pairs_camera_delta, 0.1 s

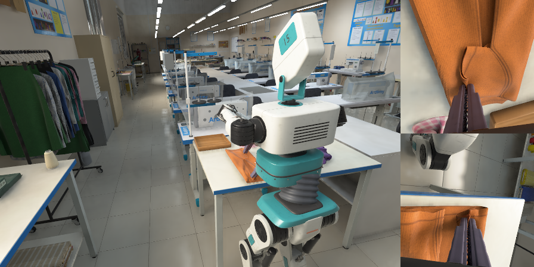R 311 249 1278, -56 81 20, -81 -47 -35, 3. L 323 128 1559, -19 65 74, -97 -2 -22, 3. Base. Camera 743, -5 -93 -37

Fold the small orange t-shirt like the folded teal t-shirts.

R: position x=+2 y=+0 z=+0 grip=+3 | L: position x=+0 y=+0 z=+0 grip=+1 | base forward=+0 left=+0 turn_left=+0.0
